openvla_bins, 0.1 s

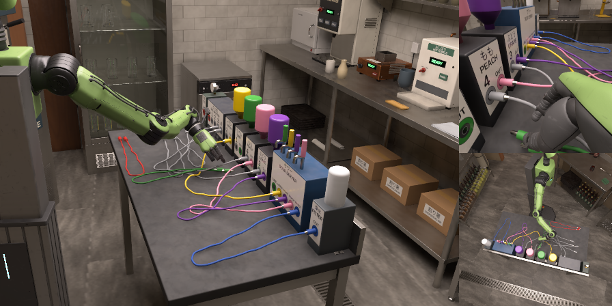R -31 21 1796, 52 71 47, 27 38 -88, 10, tips 15 29 125, 15 65 125, 6 43 74, -10 40 66. Base. Camera 845, 4 -90 -42

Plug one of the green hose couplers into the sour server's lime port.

134 131 133 132 126 133 30 128 128 128 128 128 128 128 128 128 128 128 128 128 128 128
